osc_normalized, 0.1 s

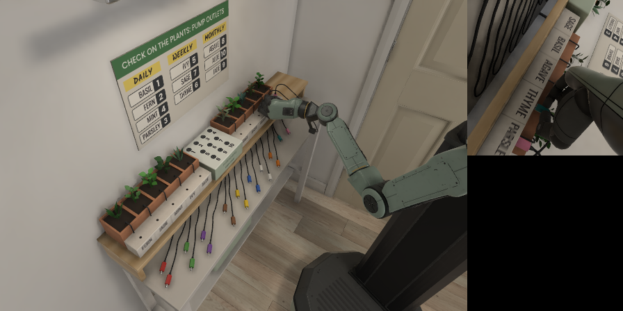R 57 -711 161, -17 -97 -16, 98 -18 2, 0, tips 22 42 128, 25 67 132, 8 54 76, -13 52 67. Base. Camera 733 48 884, -39 -57 -72, -83 56 0

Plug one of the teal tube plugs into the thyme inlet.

[0.002, 0.001, -0.007, 0.000, 0.000, 0.000, 1.00, 0.000, 0.000, 0.000, 0.000, 0.000, 0.000, 0.000, 0.000, 0.000, 0.000, 0.000, 0.000, 0.000, 0.000, 0.000]
